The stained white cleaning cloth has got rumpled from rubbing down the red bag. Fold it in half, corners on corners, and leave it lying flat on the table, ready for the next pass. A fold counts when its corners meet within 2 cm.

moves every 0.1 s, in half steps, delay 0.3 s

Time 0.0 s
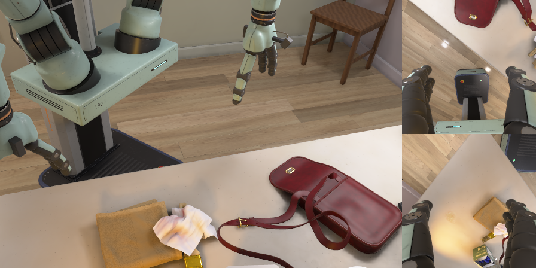C540 R418643373500600500554500584153t500408677i515590678m485590678e384539449 L539641475500600500446500416152t500592677i515409678m485409678e495546549

hold
R512504503500504500500t500504500i500497500m500497500 L496502500496502498500t500496500i500504500m500504500
R531508507500508500500t500507500i500493500m500493500 L490506503491504495500t500493500i500508500m500508500
R556516512500516500500t500510500i500490500m500490500 L483510506485508492500t500490500i500510500m500510500
R576522515500522500500t500510500i500489500m500489500 L477514507479510488500t500489500i500510500m500510500
R593528520500526500500t500509500i500490500m500490500 L472516505474512487500t500490500i500510500m500510500
R599528521500528500500t500508500i500490500m500490500 L468516506472514487500t500492500i500511500m500511500
R601528521500528500500t500506499i500490499m500490499 L468518506470514487500t500494500i500511500m500511500
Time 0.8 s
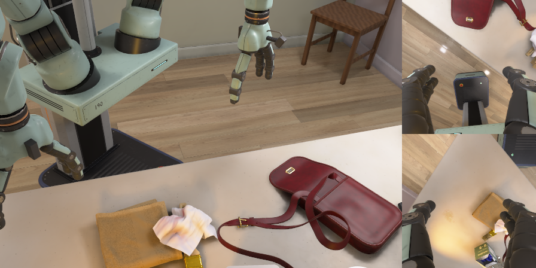C540 R426645375500600500561500579142t500417677i515581679m485581679e386540447 L537642476504600492442496419142t500583677i515419678m485419678e494543553

R603530520500528500500t500506499i500490499m500490499 L469518508470514485500t500495500i500511500m500511500
R603530520498528498500t500506500i500489500m500489500 L469520508470514485500t500494500i500511500m500511500
R603530520498528498500t500507500i500489500m500489500 L469520508470514485500t500493500i500511500m500511500
R601528521500528498500t500508500i500489500m500489500 L471520507470514485500t500492500i500511500m500511500
R601530523500528500500t500509500i500488500m500488500 L470518505470514485500t500492500i500511500m500511500
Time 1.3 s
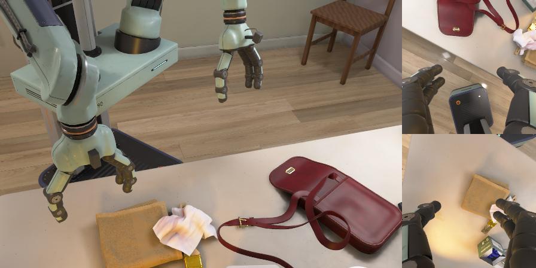C540 R452653380499600501579500561115t500428676i515566678m485566678e398544441 L529647477514593467431485429114t500572677i515435678m485435678e490535567

R599530521500528500500t500509500i500488500m500488500 L470518503472514487500t500491500i500511500m500511500
R595528519500528498500t500509500i500495500m500495500 L472518505472512487500t500491500i500505500m500505500
R580524515500524498500t500509500i500495500m500495500 L476516505477510489500t500491500i500505500m500505500
R562518513498518498500t500509500 L480512504481510490500t500491500
R539510508498510498500t500504500 L488506501487506495500t500491500
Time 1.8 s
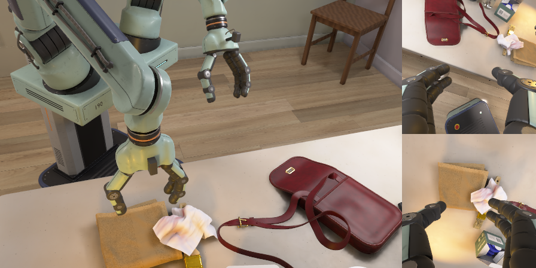C540 R478660386499600501592501539086t500440677i515549678m485549678e416551437 L521652478519579442421477443087t500560677i515451678m485451678e486532575

R517504504t500505500i500495500m500495500 Lt500497499i500506499m500506499
Rt500501500i500499500m500499500 Li500501500m500501500
R498500500 Lt500498500
Rt500503500 L500500500
hold
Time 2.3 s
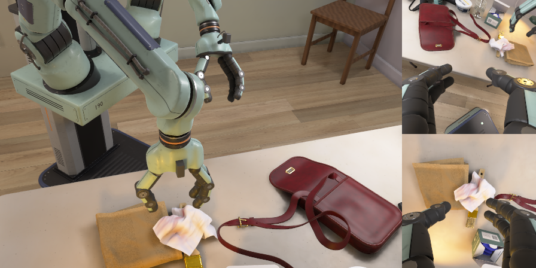C540 R490664388500600500596500528072t500450677i515545678m485545678e426556436 L518654478520571432417475450071t500549677i515456678m485456678e486532573

Rt500501500i500499500m500499500 Lt500499500
R500504500500506502500t500502500i500496500m500496500
R502510500500516502500t500505500i500493500m500493500
R506518501500528504500t500509500i500490500m500490500
R508524501500538504500t500511500i500488500m500488500
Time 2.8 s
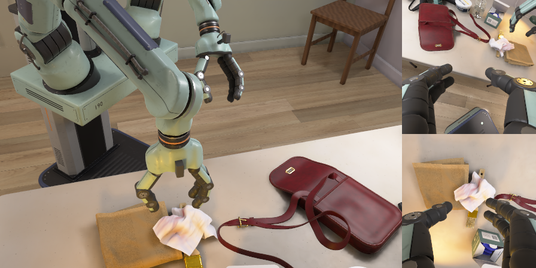C540 R489664388500600500596500528070t500452677i515545678m485545678e425555436 L518654478520571432417475450069t500547677i515455678m485455678e486532573

R508528501501544506500t500512500i500488500m500488500
R508530501503548506500t500512500i500489500m500489500
R508532501503550506500t500510500i500495500m500495500
R510532501501550506500t500505500i500496500m500496500
R510532501501550506500
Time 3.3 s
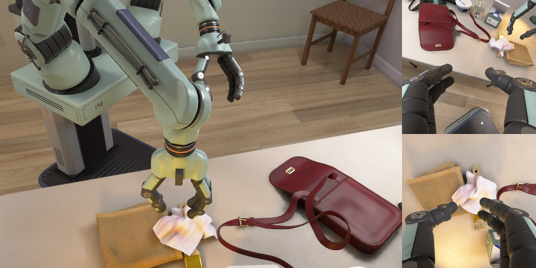C540 R491670389496600501600504498043t500465677i515530678m485530678e431558436 L518654478520571432417475450069t500547677i515455678m485455678e486532573

R508530501501548506500t500505498i500495499m500495499
R506526501501540506500t500502500i500499500m500499500
R506520499500530504500t500501500
R504512502500518502500
hold
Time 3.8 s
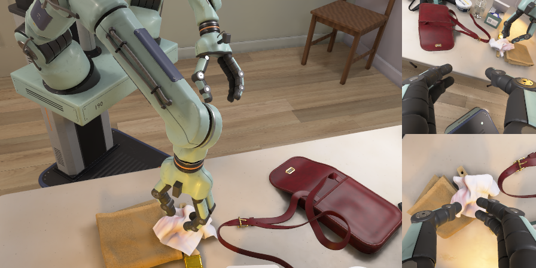C540 R493678389492600505589510455027t500474676i515524678m485524678e439565436 L518654478520571432417475450069t500547677i515455678m485455678e486532573

R500500500500502500500
hold
hold
R498506500
R498512500
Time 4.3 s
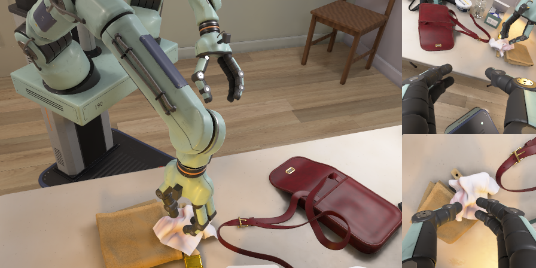C540 R494680389491599507583511445028t500474676i515524678m485524678e442567435 L518654478520571432417475450069t500547677i515455678m485455678e486532573

R500518500
R500522500
R500524502
R500526502
R500526502
